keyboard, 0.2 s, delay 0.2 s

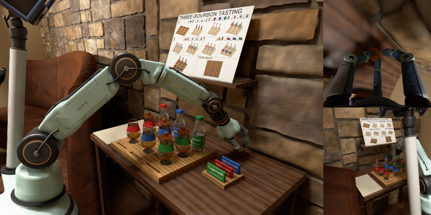R 330 435 863, 57 80 16, 64 -31 -71, 20, tips 0 -16 147, 20 12 146, -12 9 147. Base. Camera 486, 0 29 96, 100 1 0

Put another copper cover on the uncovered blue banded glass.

> a33 r26 s19 k2 j1 x15
